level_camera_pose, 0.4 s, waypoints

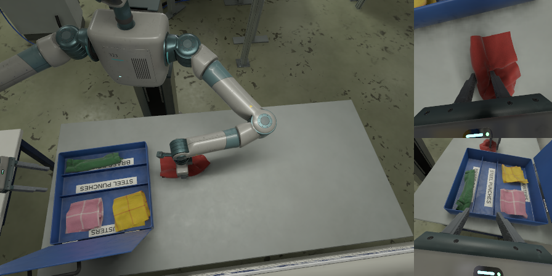R -641 1047 326, 63 77 12, 18 0 -98, 80. L -71 1147 403, 0 100 0, -12 0 99, 44. Base. Camera 2045, 3 89 45, 100 -4 0
R340762331563577512518500402080 L482787351500600500488500599044 B500500500

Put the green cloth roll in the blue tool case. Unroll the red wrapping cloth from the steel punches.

L482782351500600500488500599047
